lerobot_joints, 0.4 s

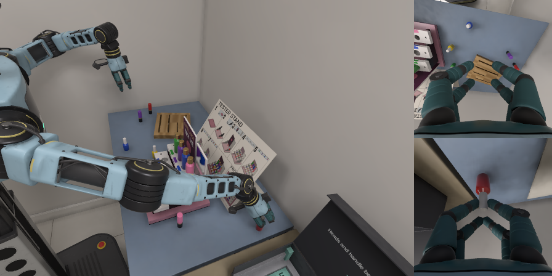R joints 79 48 -112 48 75 -34 -39, 652 -526 73, 50 -31 -81, 53 85 0, 10, tips 18 -12 131, 19 14 131, -19 6 131, -19 -6 131. L joints 88 58 -71 115 90 -100 -39, 453 218 311, 15 -2 -99, 10 100 0, 30, tips 18 23 131, 19 -23 131, -19 -23 131, -19 23 131. Torso joints 810. Base. Camera 168 -742 767, 50 61 -61, 80 -59 7
{"right_j1.pos": 78.6, "right_j2.pos": 47.7, "right_j3.pos": -112.1, "right_j4.pos": 47.9, "right_j5.pos": 74.7, "right_j6.pos": -34.1, "right_j7.pos": -38.7, "right_grip.pos": 9, "right_thumb_x.pos": 18.3, "right_thumb_y.pos": -12.4, "right_thumb_z.pos": 131.0, "right_index_x.pos": 18.6, "right_index_y.pos": 14.2, "right_index_z.pos": 130.8, "right_middle_x.pos": -18.6, "right_middle_y.pos": 6.0, "right_middle_z.pos": 130.6, "right_ring_x.pos": -18.6, "right_ring_y.pos": -6.4, "right_ring_z.pos": 130.8, "left_j1.pos": 88.2, "left_j2.pos": 58.2, "left_j3.pos": -71.1, "left_j4.pos": 115.4, "left_j5.pos": 89.7, "left_j6.pos": -100.4, "left_j7.pos": -39.3, "left_grip.pos": 27, "left_thumb_x.pos": 18.3, "left_thumb_y.pos": 22.9, "left_thumb_z.pos": 131.1, "left_index_x.pos": 18.6, "left_index_y.pos": -23.1, "left_index_z.pos": 130.7, "left_middle_x.pos": -18.6, "left_middle_y.pos": -23.2, "left_middle_z.pos": 131.0, "left_ring_x.pos": -18.6, "left_ring_y.pos": 23.2, "left_ring_z.pos": 131.0, "t1.pos": 810.2, "forward.pos": 0.0, "left.pos": 0.0, "turn_left.pos": 0.0}

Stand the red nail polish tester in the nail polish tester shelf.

{"right_j1.pos": 84.6, "right_j2.pos": 53.5, "right_j3.pos": -113.3, "right_j4.pos": 59.1, "right_j5.pos": 69.6, "right_j6.pos": -38.9, "right_j7.pos": -33.9, "right_grip.pos": 0, "right_thumb_x.pos": 18.3, "right_thumb_y.pos": -0.6, "right_thumb_z.pos": 126.1, "right_index_x.pos": 18.6, "right_index_y.pos": -3.7, "right_index_z.pos": 123.3, "right_middle_x.pos": -18.6, "right_middle_y.pos": -9.6, "right_middle_z.pos": 122.0, "right_ring_x.pos": -18.6, "right_ring_y.pos": 9.6, "right_ring_z.pos": 121.9, "left_j1.pos": 88.2, "left_j2.pos": 58.3, "left_j3.pos": -71.0, "left_j4.pos": 115.5, "left_j5.pos": 89.7, "left_j6.pos": -100.4, "left_j7.pos": -39.2, "left_grip.pos": 27, "left_thumb_x.pos": 18.2, "left_thumb_y.pos": 22.8, "left_thumb_z.pos": 131.1, "left_index_x.pos": 18.6, "left_index_y.pos": -23.4, "left_index_z.pos": 130.7, "left_middle_x.pos": -18.6, "left_middle_y.pos": -23.5, "left_middle_z.pos": 131.0, "left_ring_x.pos": -18.6, "left_ring_y.pos": 23.8, "left_ring_z.pos": 130.9, "t1.pos": 810.4, "forward.pos": -0.1, "left.pos": 0.0, "turn_left.pos": 0.0}
